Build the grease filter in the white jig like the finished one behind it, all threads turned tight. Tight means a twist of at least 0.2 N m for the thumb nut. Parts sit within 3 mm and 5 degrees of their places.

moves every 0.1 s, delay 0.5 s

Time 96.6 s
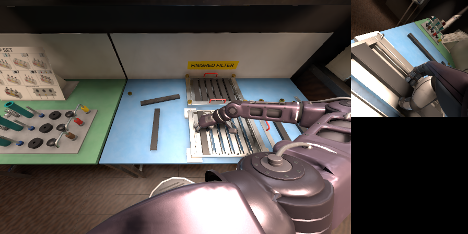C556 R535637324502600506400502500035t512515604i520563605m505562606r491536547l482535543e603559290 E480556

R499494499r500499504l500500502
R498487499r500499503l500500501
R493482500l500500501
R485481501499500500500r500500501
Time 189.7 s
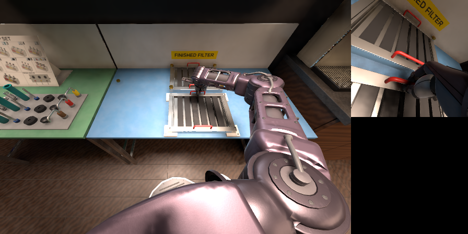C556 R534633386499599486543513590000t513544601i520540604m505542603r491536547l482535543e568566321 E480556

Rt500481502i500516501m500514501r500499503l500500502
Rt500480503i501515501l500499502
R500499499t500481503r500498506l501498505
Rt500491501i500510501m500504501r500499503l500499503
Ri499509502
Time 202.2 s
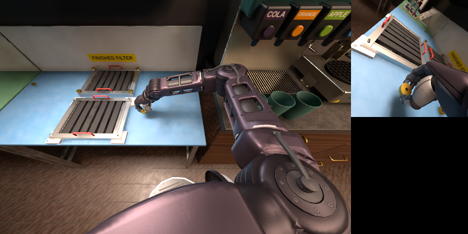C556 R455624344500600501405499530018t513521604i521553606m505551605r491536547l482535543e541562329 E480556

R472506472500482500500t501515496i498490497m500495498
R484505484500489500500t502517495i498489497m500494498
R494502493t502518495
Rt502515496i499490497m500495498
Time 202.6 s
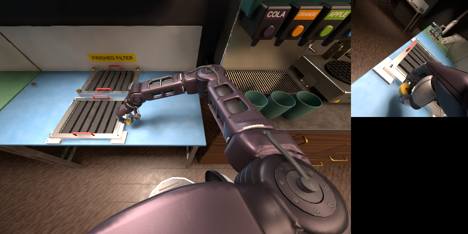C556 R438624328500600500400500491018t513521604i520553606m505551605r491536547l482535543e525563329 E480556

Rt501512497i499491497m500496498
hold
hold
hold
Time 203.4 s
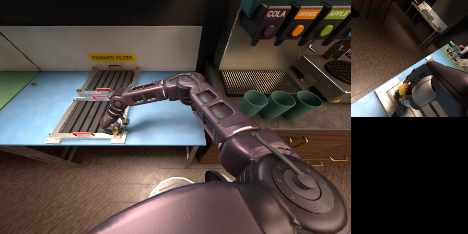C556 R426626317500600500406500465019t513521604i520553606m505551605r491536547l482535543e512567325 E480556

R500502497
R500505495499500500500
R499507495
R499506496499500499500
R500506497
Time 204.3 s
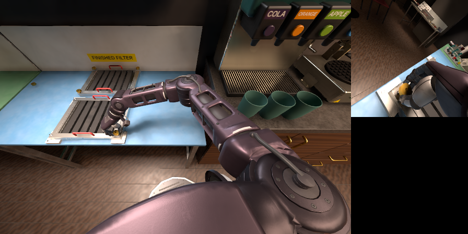C556 R426628316500600499406500465019t512521604i520553606m505551605r491536547l482535543e512568324 E480556

R500501499500509500500
R500499499500512500500t503513497e502490503
R500499500500512500500t503512497
R500499499500508500500
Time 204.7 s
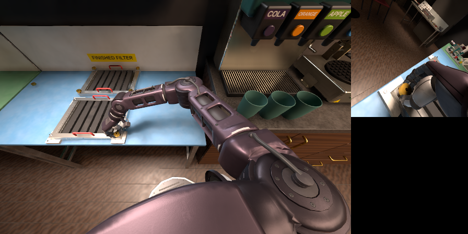C556 R426631315501600498406500466019t512521604i520553606m505551605r491536547l482535543e511570324 E480556

R500499499
hold
hold
R499499508502500501500t502506499i499496499m500498499
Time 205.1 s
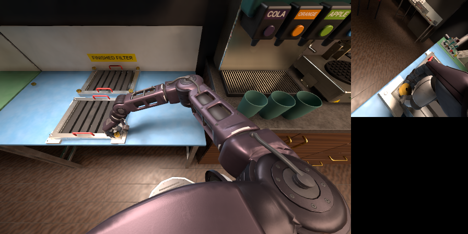C556 R426631315501600498402500478019t512521604i520553606m505552605r491536547l482535543e512569324 E480556

R497499514t499500500i500499500m500499500
R491499504t498498500i500502500m500503500
R488501485501500500500t498495500i500503500m500506501
R501501469i500508500m500509500r500500501l500500501
R516500466t504500500m500506500
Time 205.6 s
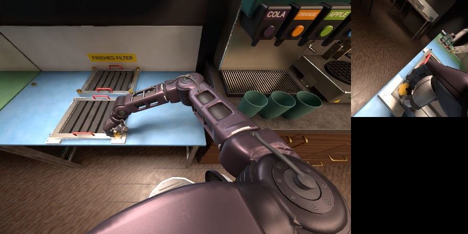C556 R426631315500600498402500483019t512521604i520553606m505552605r491536547l482535543e512568325 E480556

R522499490t509505500e519495507
R517500522t504504500r500500501l500500501e516494506
R499501539i500499499r501497503l501498504
R483501537t500502500
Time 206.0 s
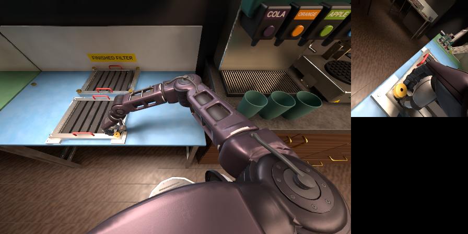C556 R424631316500600500401500483025t508517604i521555606m505554605r491536547l482535543e510568324 E480556

R478501509i498496499m499494499r500498503
R483500476i499498500m500499500
R501499460r500500502l500500501
R517499462l500500501
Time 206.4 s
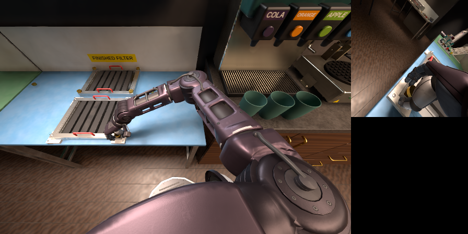C556 R430631313499600500402499482033t512517604i520561606m506564606r491536548l481535544e515566327 E480556

R522499489t509506501r500500502l500500501e517494507
R516500522l500500501e516494506
R499500539t501501500l500500501
R483501538r500500501
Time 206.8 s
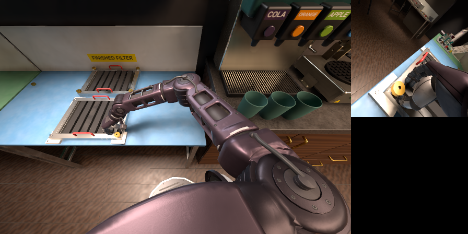C556 R423632317500600500402500483030t510517604i520560605m505559605r492533552l482533548e509567323 E480556

R479501509m499495499
R484500476m500499500r500501501
R501499459
R517499462
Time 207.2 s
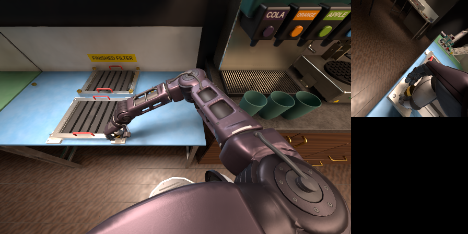C556 R430631313499600500402499482031t513519605i520560605m506565606r492533554l482533549e514565327 E480556

R522499489t509506501e517492507
R516500523t504504500
R498501539t501501500
R483501537
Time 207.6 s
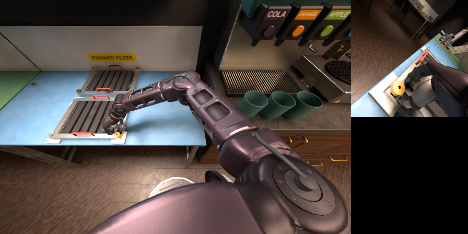C556 R424632317500600500402500483030t511518604i520560605m505559605r492533555l482533549e509566324 E480556

R478501509t499500500m499495499
R483500475m500499499
R501499460e496486501
R517499463
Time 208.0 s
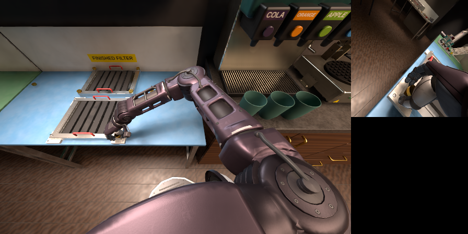C556 R430632313499600500402499482031t513519605i520560605m506565607r492534555l482533549e514563327 E480556

R522499489t511506500
R516500522
R499501539t501501500
R483501537
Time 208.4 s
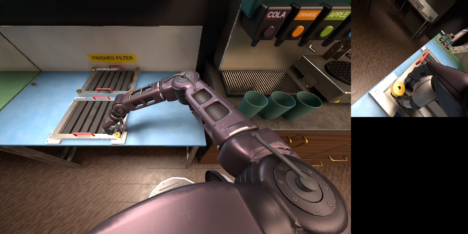C556 R424632317500600500402500483030t510518605i520560605m505559605r492534555l482533549e508565324 E480556

R479501509m499495499
R483500475m500499500e480492494
R500499459e493483500
R517499463e508484505
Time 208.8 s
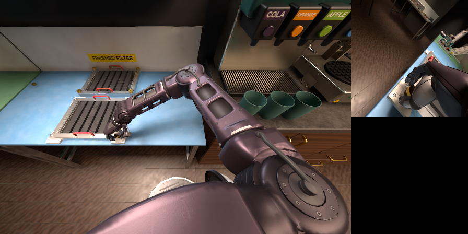C556 R430632313499600500402499482031t513519604i520560605m506564606r492534555l482533549e513561327 E480556

R522499489t510507500e517491507
R516499522e518497506
R499501539t501501500
R483501537
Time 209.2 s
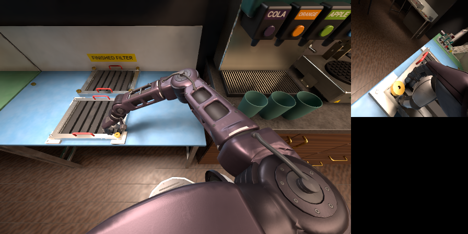C556 R424632317500600500402500483030t510517605i520560605m505559605r492534555l482533549e507562324 E480556

R479501508m499496499
R484500475
R501500459
R517499463e510492505
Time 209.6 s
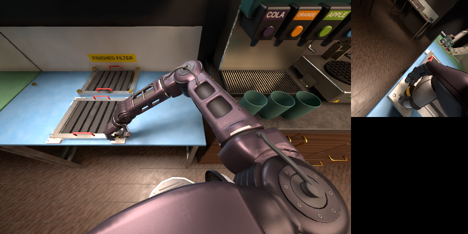C556 R430632313499600500402499482030t513519604i520560605m506564606r492534555l482533549e511558327 E480556

R522499489t510507500e518497507
R516499522e518502506
R498500539t501501500
R483501537t499500500
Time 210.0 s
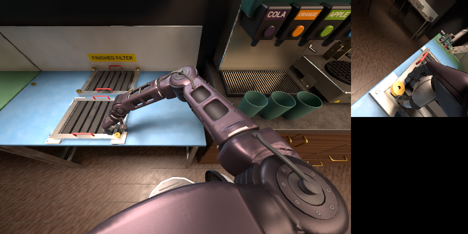C556 R424632317500600500402500483030t511518605i520560605m505560605r492534555l482533549e507561324 E480556

R478501509
R483500476m500499500
R501500459
R518499463e512492506
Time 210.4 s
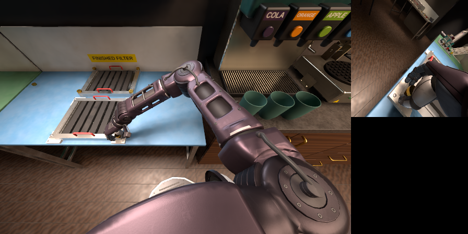C556 R430632313499600500402499482030t513519604i520560605m506564606r492534555l482533549e511559327 E480556

R522499489t512506501e521498508
R516499523
R498500539t501501500
R483501537
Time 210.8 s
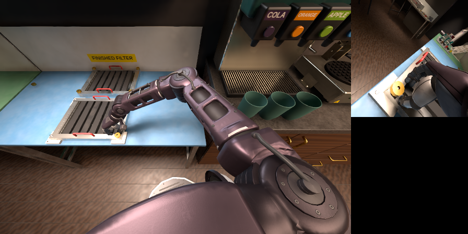C556 R423633317500600500402500483029t510518604i520560605m505559605r492534555l482533549e507562323 E480556

R478501508
R483500476
R501499459
R518499463e510490505
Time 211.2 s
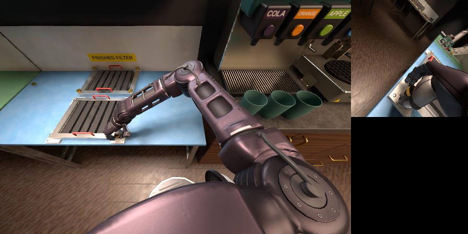C556 R430631313499600500402499482031t513519605i520560605m506564606r492534555l482533549e512559327 E480556

R522499489t511507500
R516500522
R498501539t501501500
R483501538
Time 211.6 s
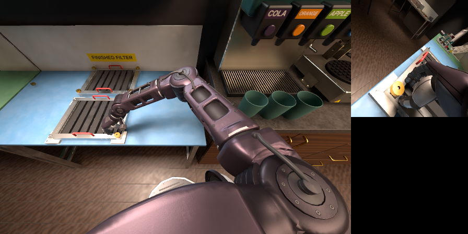C556 R423632317500600500402500483030t511518605i520560605m505559605r492534555l482533549e507561324 E480556

R478501508
R483500475
R501499459
R516499463e511491505
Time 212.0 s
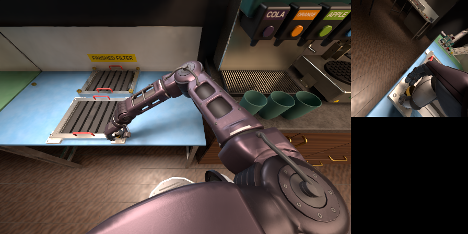C556 R430632313499600500402499482030t513519604i520560605m506564606r492534555l482533549e512559327 E480556

R513499487t511507500e511501504
R502499517e507504502
R497500522t501502500e501503500
Rt499500500
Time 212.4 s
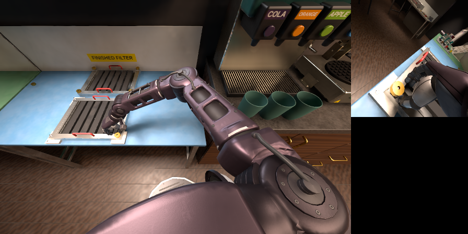C556 R423632317500600500402500483030t511517605i520560605m505559605r492534555l482533549e507562324 E480556

hold
hold
hold
R499501508t500504500i500498500m500499500
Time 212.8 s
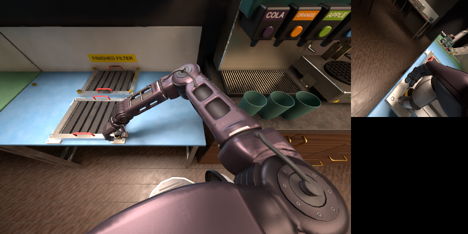C556 R427632313499600500402500483028t513519604i520560605m505559605r492534555l482533549e509560326 E480556

R497501513500500499500t501513497i499493498m500494498r500500499l501500499
R491501502t500506499i500497499m500497499r500499500l501500500
R488500483t500497500i500501500m500500501r500500501l500500501
R500499468r500500501
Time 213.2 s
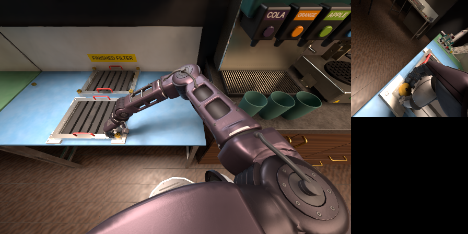C556 R427632315499600500402499483028t513519604i520560605m505559605r492534555l482533549e510561325 E480556

R515499465t505498501i500502501m500502501e505485504
R521500488t512505501e515488507
R517500522t505504500e515496506
R500501539t501502500
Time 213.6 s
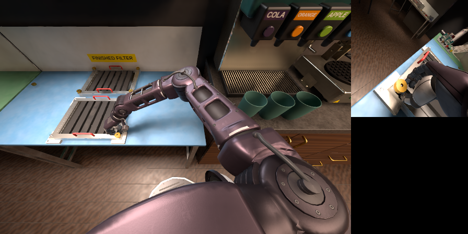C556 R425633318500600500402500483017t512526603i519555604m505555604r492534555l482533549e508562324 E480556

R483500538t499501500
R479501510m499492498
R484500476m500498500
R501499459e497490500
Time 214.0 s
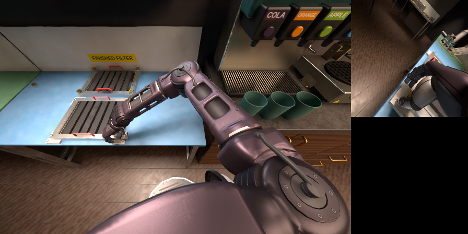C556 R429632309500600500402500482027t512518605i520558605m505558605r492534556l482533550e510558326 E480556

R517499462m500501500
R522499489t510508500
R516499523
R499500536t501501500
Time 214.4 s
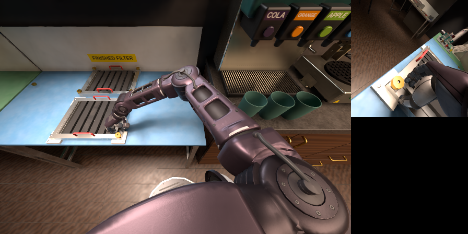C556 R425633320501600499402500482026t513520605i520559606m505558605r492534556l482533550e508562324 E480556

R484501534m499495499
R478501513m499492498
R481500487t499500500i499496499m500498500
R493499470i500499500
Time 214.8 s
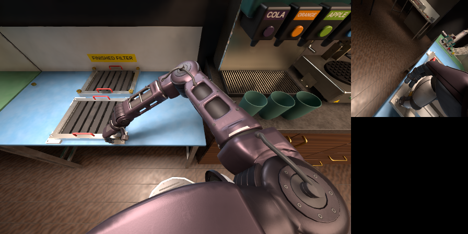C556 R429632309500600500402500482026t512519605i520558605m505558605r492534556l482533550e510558326 E480556

R507499466e502491502
R519499474t509505500
R522499491t512510500
R517500515t504504500
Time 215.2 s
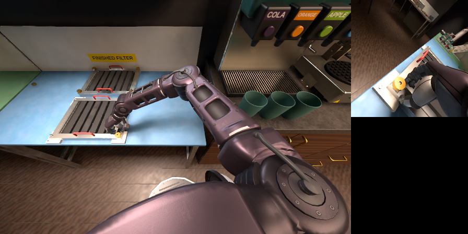C556 R425633319501600499402500482026t513520605i520559606m505558605r492534556l482533550e508562324 E480556

R507500530t500501500
R493500533t499499500
R483502527m498489498
R479501509m498490497
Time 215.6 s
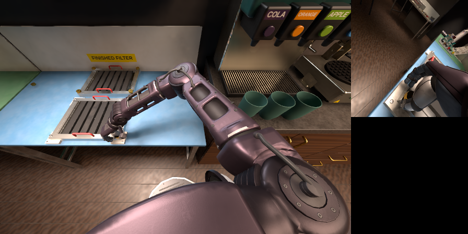C556 R427632309500600500402500482028t510517605i520558605m505558605r492534556l482533550e508559325 E480556

R481500485i499496499m499498499
R493499469m500501500e488487497
R507499465e498487501
R518500474t508505500i500501500e514495506
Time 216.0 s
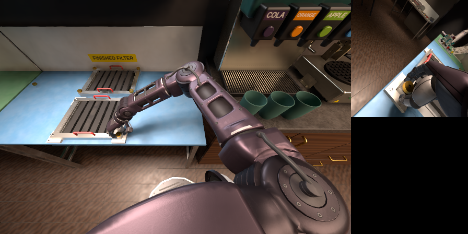C556 R430632317500600499402500482030t513521605i522562606m507565607r492534556l482533550e512560327 E480556

R522499489t514508500
R517499515t505504500
R507499528t500501500
R495501520
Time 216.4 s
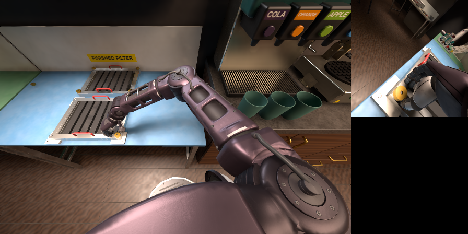C556 R424632315500600500402501483029t505516604i520557605m505557605r492534556l482533550e506560323 E480556

R487501507m496492498
R489501499m497489498
Ri500498500m498493498
Ri500499500m500499500
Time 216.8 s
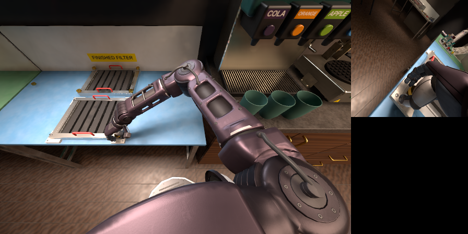C556 R431632311500600500402500482026t514521604i520558605m507561606r492534556l482533550e512558327 E480556

hold
hold
R499499500t500504500i500495500
R499499501501499501500
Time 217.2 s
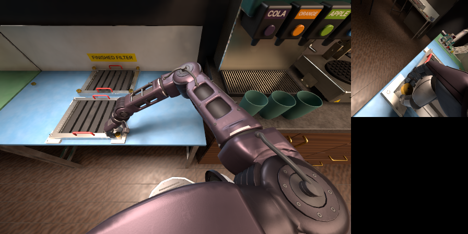C556 R428632315500600500402500482025t513521604i520559605m505558605r492534556l482533550e510559325 E480556

Rt499500500i500495500
Rt500502500i500499500
Rt500513496i499494498m500494498r500500499l501500499
R499499499500501500500t502525491i498489496m500489496r500500497l501500498
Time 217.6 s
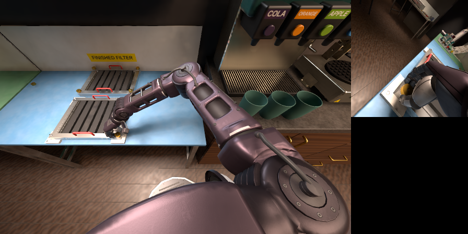C556 R427632315500600500402500483024t513521604i520558605m505558605r492534556l482533550e510559325 E480556

R499499499500508500500t503531486i497485494m500486494
R499499499500517500500t503530487l500500498e500496500
R500500499500526499500m499486494r500500498l500500498
R499500500500534500500r500500498
R499499500500540500500t508529487r500500498l501500498
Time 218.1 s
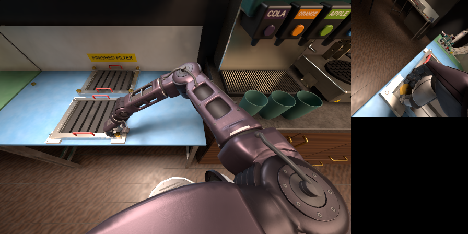C556 R427632315500600501402500482021t513522605i520554606m505557605r492534555l482533550e510560326 E480556

R499499502500543501500t511529487r500500498
R499499501500541501500
R499499500501536501500t514529487i498486495r500500498l500500498e485513491
R499499500501526500500
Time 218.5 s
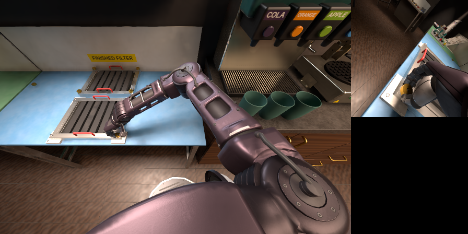C556 R427633315500600500400500502018t509524604i520553605m505556605r492534553l482533548e510560326 E480556

R500499500500517499500t517529487r500501498
R500499500500510499500t519530487l500501499
hold
Rt521530486i496487495m499486494r499501499
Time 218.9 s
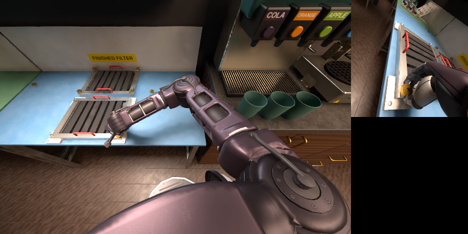C556 R427633315500600500417500555016t505525603i520553605m505555605r492534550l483533546e509570323 E480556

hold
R500499499
R499499498500497500500t514519494i497491497m501493497
R499499498500489500500t501503499i499497499m501500500
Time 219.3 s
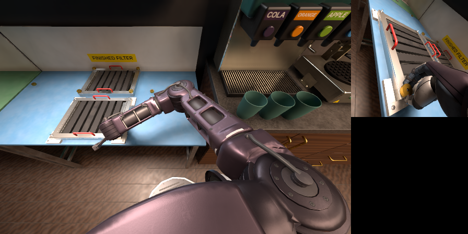C556 R427632315500600500434500575015t503525603i521551604m505555605r492534548l482533544e505572321 E480556

R499499498500479500500t499498500i500501500m501503501
R499499498500470500500t498496499i500503499m500505500
R500499498500463500500t499496500i500504500m500505500e512483509
R500500499500458499500r501500500
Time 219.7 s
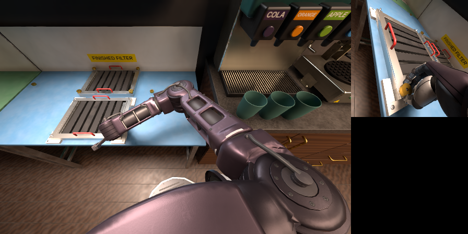C556 R427632315500600500435500576015t505525603i521552605m503553604r491535548l482534543e505572321 E480556

R500500499499458499500t502497500m501500500r500500501l500500501
R500500500499462500500t505499501i499502500r500498503l500500503
R500498500500470501500t507500501m501499500r500499505l500499502
R499498500500479501500r500499503l500499505
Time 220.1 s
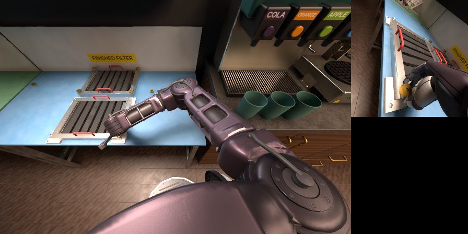C556 R427632315500600501417500556021t504522603i522554605m504556605r491535548l482534543e509570323 E480556

R499499499500488501500t504501500i499501500r500500502
R500500499500494500500t502500500r500500502
R500500499500498500500
Rr500500502
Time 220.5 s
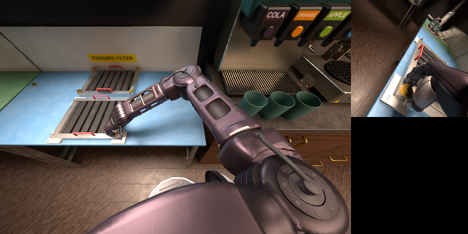C556 R427633315501600500400501503027t506519603i521557605m505559605r492534549l482534544e510560325 E480556

hold
Rt501503500i500498500m500498500r500500502l501500501
Rt501505500i500491500m500496500
R501500500500501499500t501502500i500496500
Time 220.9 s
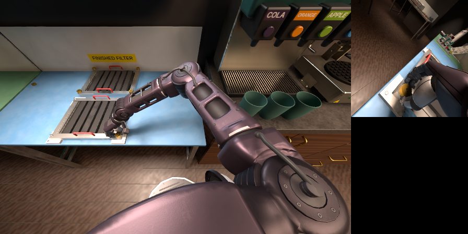C556 R427632315499600500402500482027t511519604i520559605m505559605r492534553l482533549e509559325 E480556

Rt501499500i500496500m500496500
Rt501502500m500499500
R500499499t501515497i499492498m500494498r500500498l500500499
Rt502523493i498488496m499491496l500500498
R501500499500506500500r500500497
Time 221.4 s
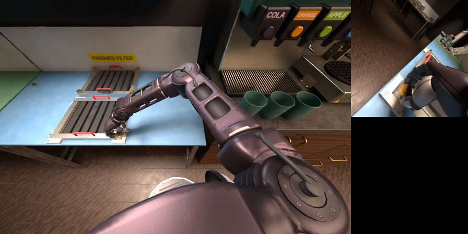C556 R427632315499600500402499482024t512520604i520557605m505557605r492533555l482533550e509559325 E480556

R500500499500513500500t502521493i498487496m499489496l501500498e502498501
R500500499500523499500r500500498l501500498e508512501
R500500499500532499500i498488496r500500498
R500500500500538500500t505523492i498487496m500487495r500500498l500500498
